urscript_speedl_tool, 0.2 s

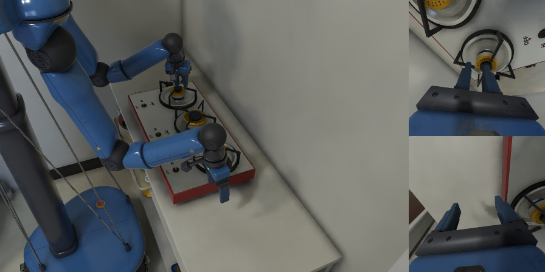R 74 860 680, 12 99 -1, -40 6 91, 80. L -67 837 1217, 12 97 23, -95 5 29, 27. Base. Camera 1007, 2 68 73, 100 -4 0

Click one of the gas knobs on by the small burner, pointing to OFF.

speedl(in_tool([0.000, 0.000, 0.000, 0.00, 0.00, 0.00]), a=5) # right
rq_move(39) # right
speedl(in_tool([-0.208, 0.132, 0.046, -0.16, -0.12, -1.52]), a=5) # left
rq_move(181) # left
set_base([0.000, 0.000, 0.00])
